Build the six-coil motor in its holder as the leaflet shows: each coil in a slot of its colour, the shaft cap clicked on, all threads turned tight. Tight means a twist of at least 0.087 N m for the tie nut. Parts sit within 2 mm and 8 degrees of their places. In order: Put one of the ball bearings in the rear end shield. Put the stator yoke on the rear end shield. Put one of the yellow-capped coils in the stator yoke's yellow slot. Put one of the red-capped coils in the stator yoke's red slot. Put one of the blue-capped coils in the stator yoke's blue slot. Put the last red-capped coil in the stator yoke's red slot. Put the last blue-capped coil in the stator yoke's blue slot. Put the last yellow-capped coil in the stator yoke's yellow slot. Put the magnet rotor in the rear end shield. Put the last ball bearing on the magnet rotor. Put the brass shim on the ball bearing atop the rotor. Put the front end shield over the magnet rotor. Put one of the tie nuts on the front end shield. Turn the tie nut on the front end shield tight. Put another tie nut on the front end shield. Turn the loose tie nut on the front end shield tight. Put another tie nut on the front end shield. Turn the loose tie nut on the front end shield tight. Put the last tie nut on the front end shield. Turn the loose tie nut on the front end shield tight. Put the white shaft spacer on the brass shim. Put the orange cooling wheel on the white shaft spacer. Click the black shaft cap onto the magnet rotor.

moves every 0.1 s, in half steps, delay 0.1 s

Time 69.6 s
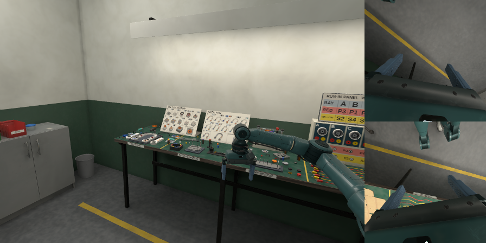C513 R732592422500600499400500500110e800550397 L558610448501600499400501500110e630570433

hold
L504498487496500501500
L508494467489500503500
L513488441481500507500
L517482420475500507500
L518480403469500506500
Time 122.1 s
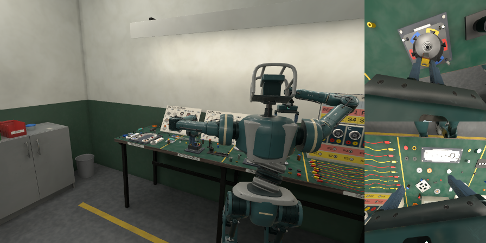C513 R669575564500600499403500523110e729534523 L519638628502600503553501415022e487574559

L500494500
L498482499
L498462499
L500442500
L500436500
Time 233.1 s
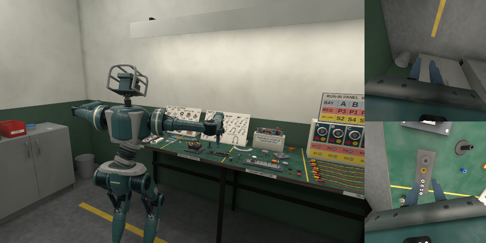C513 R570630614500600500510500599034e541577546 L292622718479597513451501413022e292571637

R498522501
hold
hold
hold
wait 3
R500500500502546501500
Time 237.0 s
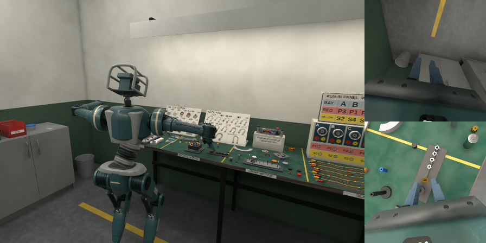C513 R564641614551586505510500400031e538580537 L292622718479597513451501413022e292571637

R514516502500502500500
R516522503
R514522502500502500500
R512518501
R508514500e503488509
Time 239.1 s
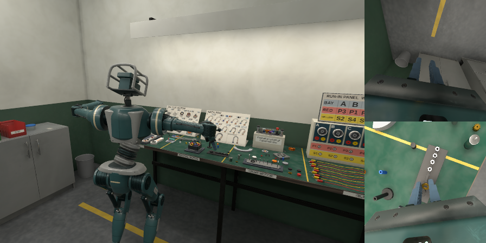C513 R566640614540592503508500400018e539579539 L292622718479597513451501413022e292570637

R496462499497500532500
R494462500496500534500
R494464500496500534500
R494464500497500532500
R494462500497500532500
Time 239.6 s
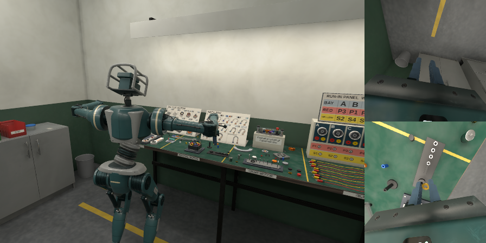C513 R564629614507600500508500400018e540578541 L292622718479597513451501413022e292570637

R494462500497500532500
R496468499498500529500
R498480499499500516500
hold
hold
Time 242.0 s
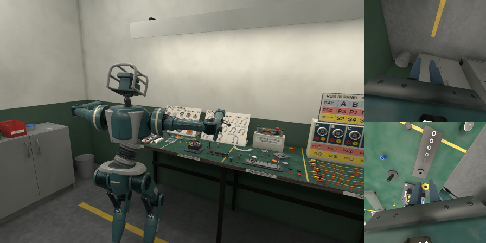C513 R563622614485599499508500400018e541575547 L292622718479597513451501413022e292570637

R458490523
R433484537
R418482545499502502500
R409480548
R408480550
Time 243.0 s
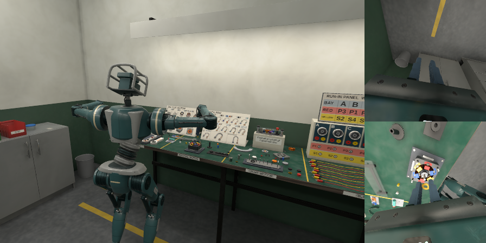C513 R530617632485599499507500400018e543571559 L292622718479597513451501413022e292570637

hold
hold
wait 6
R500498500
hold
hold
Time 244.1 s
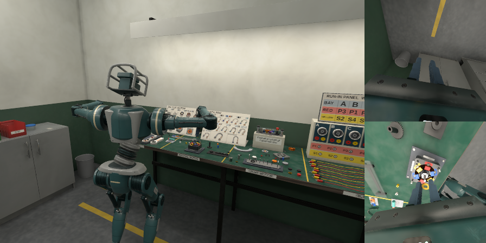C513 R530619632484599499507500400018e543571559 L292622718479597513451501413022e292570637

hold
R498512501506500500500
R493524502512502501500
R491530502516502501500
R491530503516502501500
R495526503
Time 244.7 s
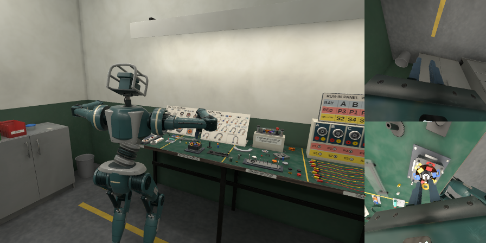C513 R529624633484598508506509401018e543573555 L292622718479597513451501413022e292570637

R498520501
R500514500
R501510498
hold
hold
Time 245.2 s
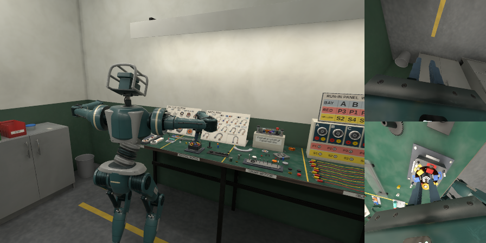C513 R528628633484598510506511401018e543573553 L292622718479597513451501413022e292570637

hold
R500508500
R500518500
R500522500
R500518500
R499514502
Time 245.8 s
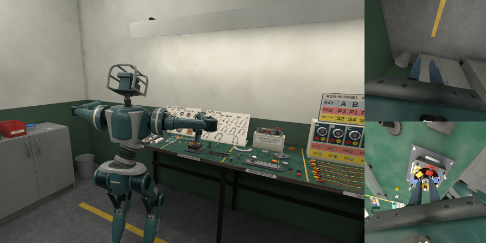C513 R528631633484598510506511401018e543574553 L292622718479597513451501413022e292570637

R500510500
R500506500
hold
hold
hold
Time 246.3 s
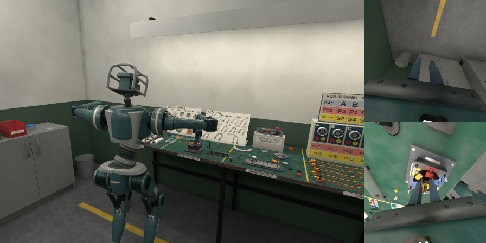C513 R528633633484598510506511401018e543574553 L292622718479597513451501413022e292570637

R500500500500500500510
R500500500500500500507
hold
hold
R500492500
R500482500
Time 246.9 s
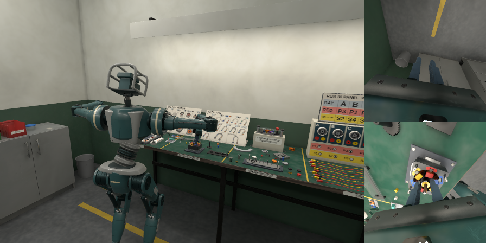C513 R528633633484598510506511401025e543574553 L292622718479597513451501413022e292570637

R500468500
R500456500
R500452500
R500458500
R500472500
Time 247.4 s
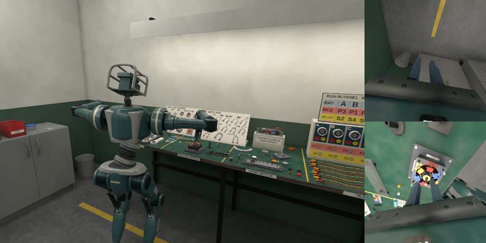C513 R528625633484598510506512401025e543573553 L292622718479597513451501413022e292570637

R500488500
hold
hold
hold
B501497500
B501493500
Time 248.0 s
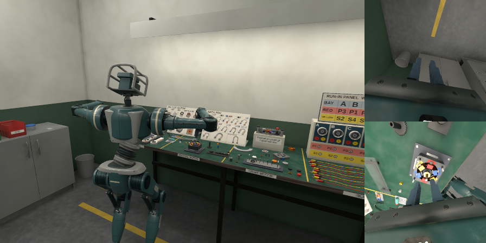C513 R528621633484598510506511401025e543573553 L292622718479597513451501413022e292570637

B502489500
B502486500
B503482500
B503479500
B503476500
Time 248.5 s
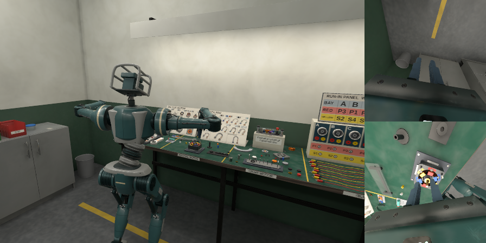C513 R535621632484598510506511401025e549573553 L299622717479597513451501413022e298570637

B503473499
B504470499
B505468499
B505465500
B505464500
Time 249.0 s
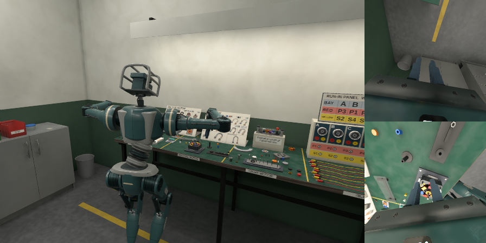C513 R551621631484598510506511401025e564573551 L315622716479597513451501413022e313570636

B505463500
B506461499
B506460499
B505460499
B505460500
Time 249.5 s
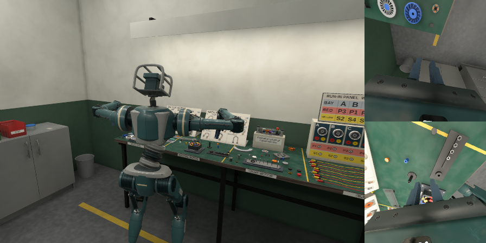C513 R572621629484598510505511401025e584573549 L336622715479597513451501413022e333570634

B506461500
B506461500
B505462499
B505463499
B505464499
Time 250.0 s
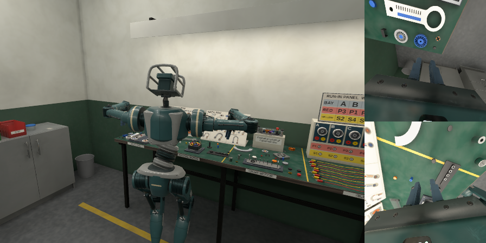C513 R591621627484598510505511401025e605573547 L355622713479597513451501413022e354570632

B505466500
B504469500
B504472500
B504474499
B503478499
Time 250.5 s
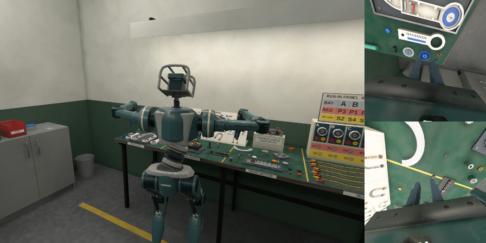C513 R609621625484598510505511401025e622573545 L374622711479597513451501413022e372570631

B503481500
B502484500
B502487500
B501490500
B501494500
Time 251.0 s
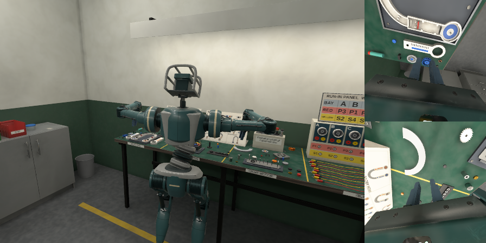C513 R619621624484598510505511401025e632573544 L383622711479597513451501413022e382570630

hold
hold
hold
hold
R525500493499498498508
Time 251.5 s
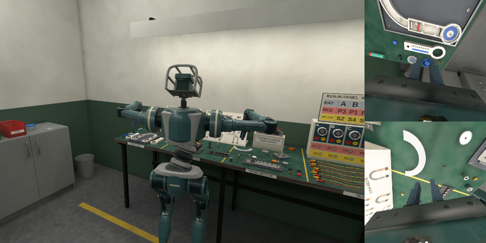C513 R619621624484598510505511401025e633573544 L384622711479597513451501413022e383570630

R553500484499498496520
R580502476497496495500
R594504471495496494520
R603504470496496493500
R605502468496494493517
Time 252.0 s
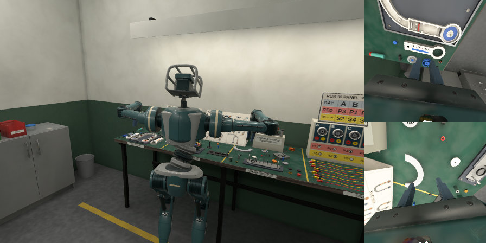C513 R637621619487599508508509401058e633574541 L384622711479597513451501413022e383570630

R603500470496494493500
R603502470497496491517
R605502470497496491500
R605502470496494493517
R603502470494494492500
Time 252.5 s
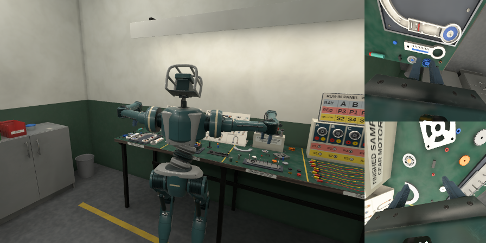C513 R664622610493600504513505401088e633573542 L384622711479597513451501413022e383570630

R603502470495494490518
R602506472497496491500
R595516474497496491500
R563540483
R529562494
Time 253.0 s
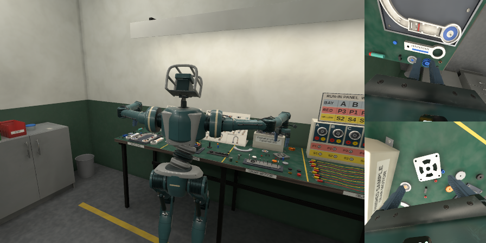C513 R690624602499600500518501402110e634572551 L384622711479597513451501413022e383570630

R508560500
R502544501
R500522500
R499508502
hold
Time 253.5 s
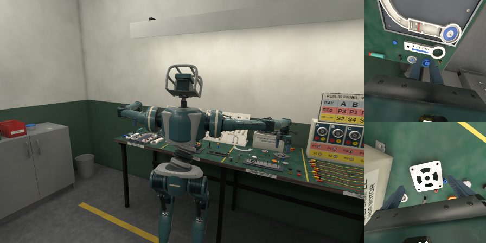C513 R692636602500600500518500402110e635574554 L384622711479597513451501413022e383570630

R500500500
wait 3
R499516496500500500494
R498532491500500500491
R498546491
R498552493500502500500
R499544496
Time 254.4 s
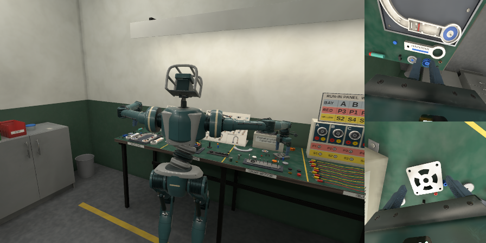C513 R691641600500600500518500402101e634575553 L384622711479597513451501413022e383570630

R501530498
hold
hold
R499500502
R500500500500500500477
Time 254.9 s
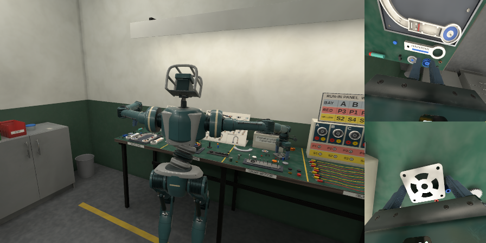C513 R691648600500600500517500402101e634576554 L384622711479597513451501413022e383570630

hold
hold
hold
hold
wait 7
R501482498
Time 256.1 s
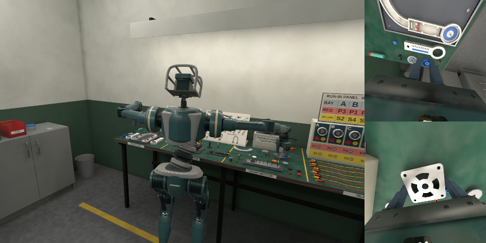C513 R691648600500600500517500402090e634576554 L384622711479597513451501413022e383570630

R501460498
R501434498
R501418498
R502412501
R501414502
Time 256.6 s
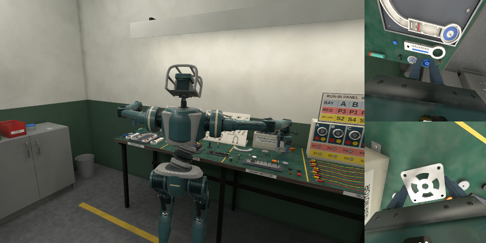C513 R691634599500600500517500402090e634574552 L384622711479597513451501413022e383570630

R500428500
R498448499
R500474500
hold
hold
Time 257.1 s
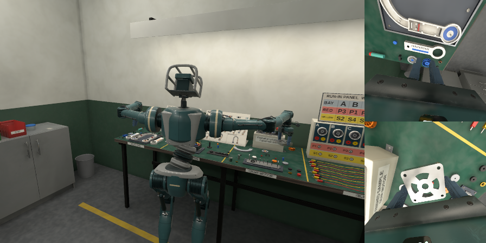C513 R692620600500600500517500402090e634572552 L384622711479597513451501413022e383570630

hold
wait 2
R482496505500484500500
R464492508500468500500
R456490508500460500500
R458492507500460500500
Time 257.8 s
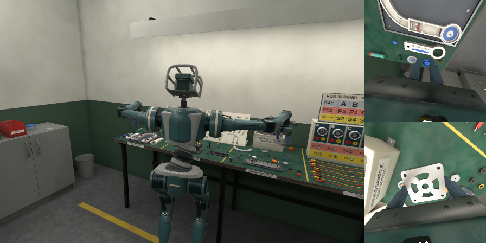C513 R688620601500600500528500404090e634572549 L384622711479597513451501413022e383570630

R458492507500462500500
R458492508500462500500
R458490508500462500500
R458492508500462500500
R458492508500462500500
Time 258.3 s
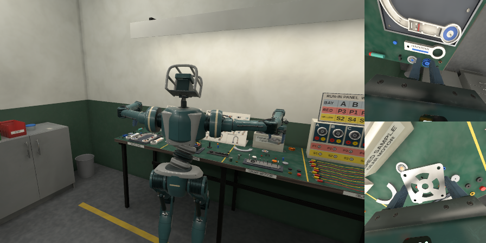C513 R677618603500600500560500420090e633573543 L384622711479597513451501413022e383570630

R458492508500460500500
R458490508499460502500
R458492508499462502500
R458492508500462500500
R458492507500462500500
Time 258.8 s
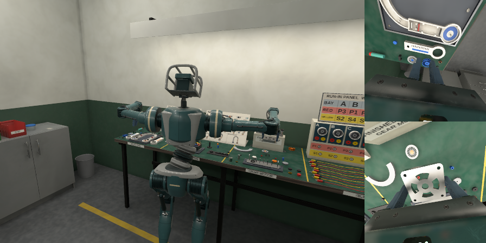C513 R666616605500600500585500447090e632573540 L384622711479597513451501413022e383570630

R458492507500462500500
R458492508500460500500
R458492508500460500500
R458492508500462500500
R458492508500462500500
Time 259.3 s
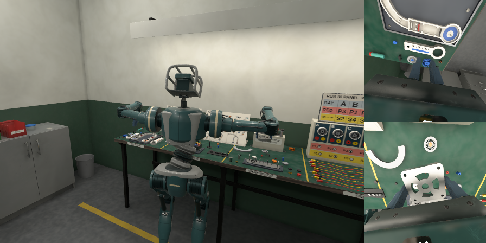C513 R655614607500600500598500480090e632573538 L384622711479597513451501413022e383570630

R458492508500462500500
R458492508500460500500
R458490508500462500500
R458490508500462500500
R458492508498462499500
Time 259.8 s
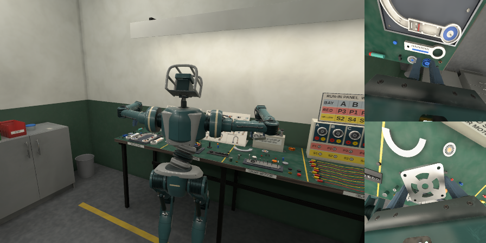C513 R644612610500600500599500516090e632572537 L384622711479597513451501413022e383570630

R458494508498460499500
R458494508500460500500
R458494507500462500500
R458494508500462500500
R458494508500462500500
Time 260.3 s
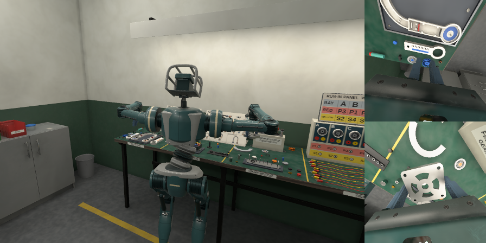C513 R633611612501600500587500550090e632572539 L384622711479597513451501413022e383570630

R458496508500462500500
R458496507500462500500
R458496508499460502500
R458498508499460502500
R458500508500462500500
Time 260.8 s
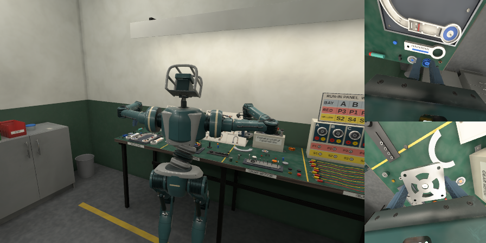C513 R622610614500600500564500577090e633572542 L384622711479597513451501413022e383570630

R458500507500462500500
R458498507500462500500
R460498509500462500500
R458500508500460500500
R458502508500460500500e502492521 Le502500501
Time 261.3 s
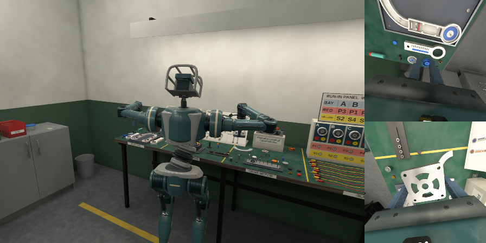C513 R611610616500600500533500594090e634572547 L384622711479597513451501413022e383570630

R458502507500462500500
R458500508500462500500
R460502507500464500500
R476500505500478500500
hold
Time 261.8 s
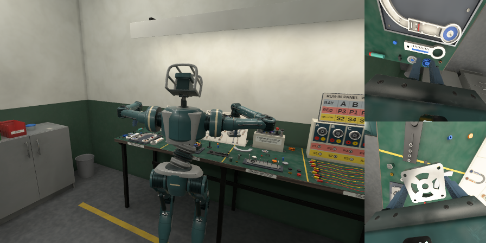C513 R601611618500600500501500600090e635571554 L384622711479597513451501413022e383571630

hold
R501498498500500500500
R498498499500496500500
R482500503500484500500
R467502507500470500500
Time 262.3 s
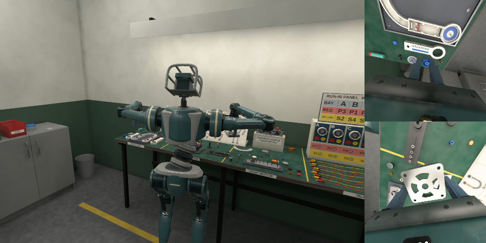C513 R599611619500600500493500600090e635571555 L384622711479597513451501413022e383570630

R458502508500462500500
R458500508500460500500
R458500507500462500500
R458502507500462500500
R458502508500462500500
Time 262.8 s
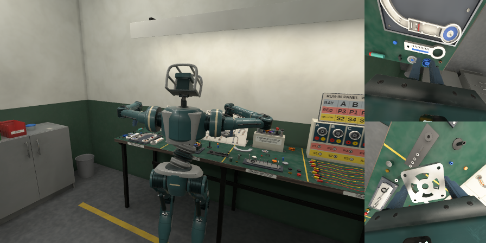C513 R588611621500600499459501591090e634571564 L384622711479597513451501413022e383570630

R458500508500462500500
R458500508502460501500
R458502507502460501500
R458502507500462500500
R458502508500462500500e487496544
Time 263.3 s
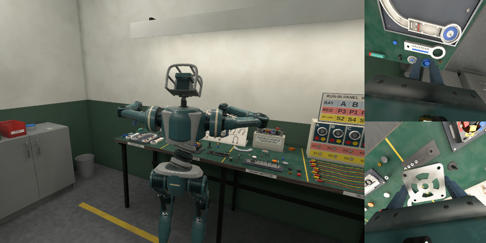C513 R577612623500600500430500571090e633572574 L384622711479597513451501413022e383570630

R458502508500460500500e487496544
R458500508500460500500e485496545
R458500507500462500500
R458500508500462500500
R458502508500462500500
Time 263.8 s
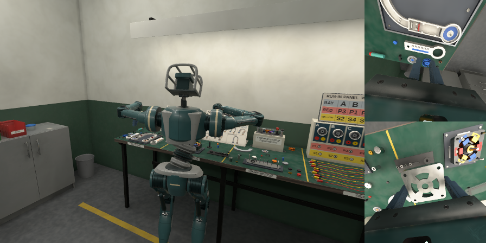C513 R566613626500600500409500542090e629571586 L384622711479597513451501413022e383570630

R458502508500460500500
R460502507500462500500
R460500507500462500500
R458500508500462500500
R458502508500460500500
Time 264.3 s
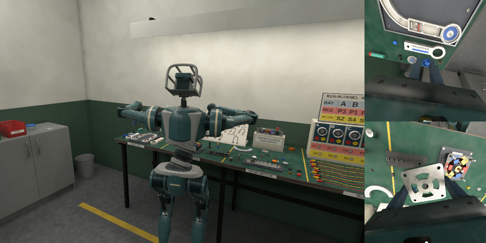C513 R555613628500600500400500507090e623572598 L384622711479597513451501413022e383570630

R458502508500460500500
R460502507502462501500e473496534
R458500507502462501500
R458500508500462500500
R458500508500460500500
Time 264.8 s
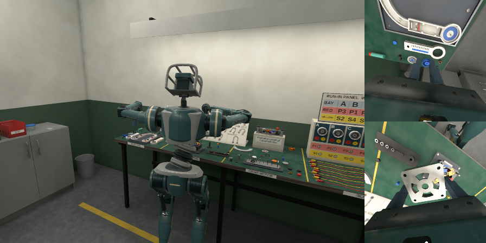C513 R544614630500600500404500471090e616572609 L384622711479597513451501413022e383571630

R458502508500462500500
R458502507500462500500
R458502507500462500500
R460502507500462500500
R460502509500462500500
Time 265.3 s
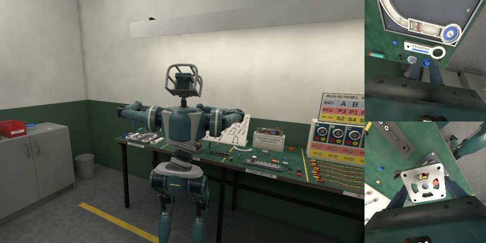C513 R533615632501600500420500440090e606573618 L384622711479597513451501413022e383570630

R458500508501460502500
R458500508501460502500
R460502507500462500500
R465508506500464500500
R476518505500476500500
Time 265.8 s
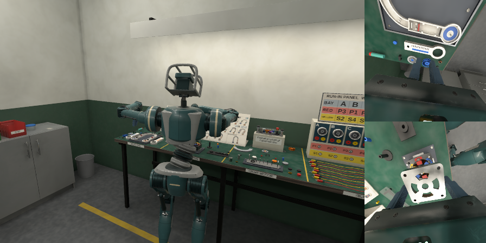C513 R523615635500600499447500415090e596573625 L384622711479597513451501413022e383570630

R489528503
R496520501
hold
R501500498
hold
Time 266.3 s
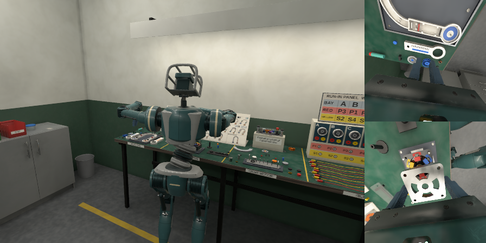C513 R520620635500600500453500412090e593576626 L384622711479597513451501413022e383570630

hold
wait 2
R511502499501498498500
R523506499
R534510498502500499500
R534514498
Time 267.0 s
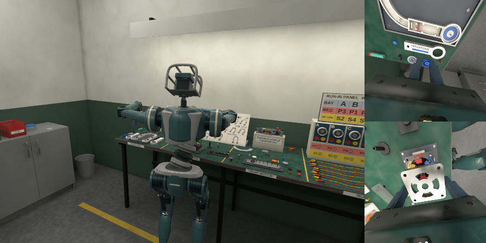C513 R523621635501600500454500411090e595576625 L384622711479597513451501413022e383570630

R524520497501500498500
R511524499
R502526501
R500522500
R500512500
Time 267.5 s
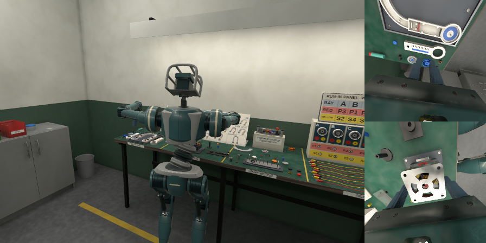C513 R528626634502600501454501411090e600579622 L384622711479597513451501413022e383570630

R500504500
hold
hold
R501502498
R501504498
